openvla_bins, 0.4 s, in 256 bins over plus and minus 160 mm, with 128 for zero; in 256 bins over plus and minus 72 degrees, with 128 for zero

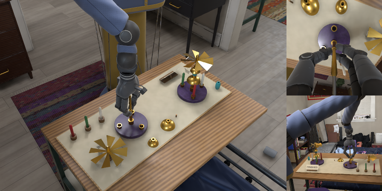R -62 57 1221, -1 72 69, -59 55 -59, 1, tips 0 -15 176, 15 13 178, -15 4 175. Base. Camera 1800, 0 -72 -69

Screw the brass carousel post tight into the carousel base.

132 126 131 127 171 169 0 128 129 128 128 126 127 128 127 128 128 128 128
